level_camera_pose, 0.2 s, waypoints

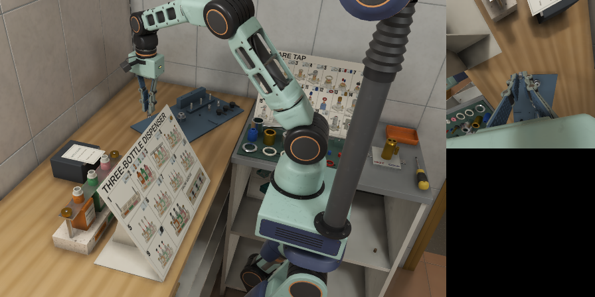R -203 671 1186, -1 100 2, -91 -1 42, 11. Base. Camera 1722, 4 57 82, 100 -7 0
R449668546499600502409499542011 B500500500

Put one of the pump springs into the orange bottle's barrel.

R443665533500600501409500541000
